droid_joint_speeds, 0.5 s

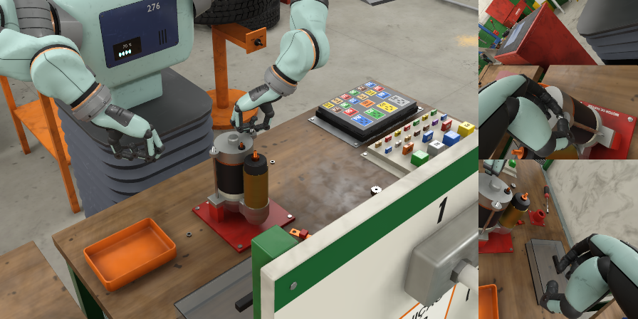R joints 128 88 -121 123 113 -41 23, 448 -217 251, 0 0 -100, 76 65 0, 8, tips 15 25 91, 15 54 92, 6 36 62. L joints 127 41 -131 97 -13 55 61, 421 45 179, 0 0 -100, 49 87 0, 2, tips 15 -29 91, 15 -50 92, 6 -36 62. Torso joints 277. Base. Camera 1133 -520 795, -64 48 -60, 62 79 -3

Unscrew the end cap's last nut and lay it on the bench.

[0.00, -0.01, 0.00, -0.01, 0.00, 0.00, 0.00, 0.90, 0.000, 0.000, 0.000, 0.000, 0.000, 0.000, 0.000, 0.000, 0.000, 0.00, 0.00, 0.00, 0.00, 0.01, -0.02, 0.01, 1.00, 0.002, -0.017, -0.012, 0.005, 0.019, -0.012, 0.000, 0.000, -0.005, 0.000, 0.000, 0.000, 0.000]
